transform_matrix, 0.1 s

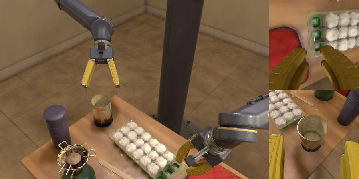R 420 -130 130, 66 43 -62, 53 -85 -1, 100. L 528 286 90, 3 -40 -91, -22 -90 39, 25. Camera 1011 404 781, -64 -41 -65, -55 84 1
right matrix: 0.533 0.534 0.656 0.420 0.323 -0.845 0.426 -0.130 0.782 -0.014 -0.623 0.130; gripper: 0.100
left matrix: 0.975 -0.219 0.026 0.528 -0.190 -0.895 -0.403 0.286 0.111 0.388 -0.915 0.090; gripper: 0.025

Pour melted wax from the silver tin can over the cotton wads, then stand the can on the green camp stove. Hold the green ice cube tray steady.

right matrix: 0.485 0.557 0.674 0.411 0.320 -0.831 0.456 -0.129 0.814 -0.006 -0.581 0.113
left matrix: 0.972 -0.233 0.035 0.530 -0.196 -0.885 -0.423 0.285 0.130 0.404 -0.905 0.071; gripper: 0.024
